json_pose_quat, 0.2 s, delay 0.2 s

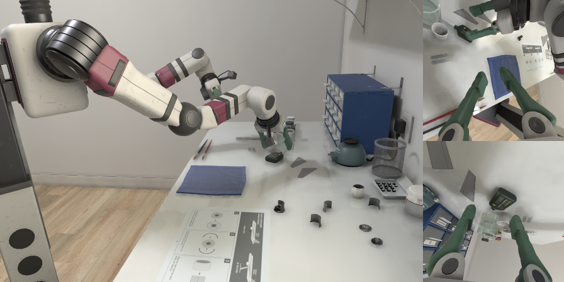R 655 -201 64, 51 22 -83, -47 88 -5, 68. L 551 -61 162, -6 -71 -70, -51 -58 63, 26. Camera -71 -923 443, 51 79 -33, 83 -56 -6
{"right": {"position": [0.655, -0.201, 0.064], "rotation": [0.289, -0.238, 0.926, 0.045], "gripper": 0.068}, "left": {"position": [0.551, -0.061, 0.162], "rotation": [0.379, 0.886, -0.258, 0.075], "gripper": 0.026}}

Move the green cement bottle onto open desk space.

{"right": {"position": [0.655, -0.196, 0.064], "rotation": [0.294, -0.183, 0.936, 0.057]}}
